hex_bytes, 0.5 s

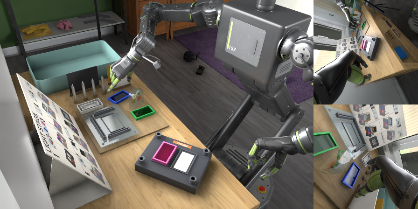R -159 704 1042, -29 92 26, -68 -1 -73, 69, tips 15 -11 123, 15 103 124, 6 43 74, -10 40 66, -22 39 60. L 284 633 512, -39 86 -33, 66 0 -75, 12, tips 15 -28 124, 15 -65 125, 6 -43 74, -10 -40 66, -21 -39 60. Base. Camera 1567, 0 62 79, 100 -1 0

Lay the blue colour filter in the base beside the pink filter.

8597F990381E7F081946F800800800800800800800800800800800800800800800800800800800800800E01800800800800800800800800800800800800800800800800800800
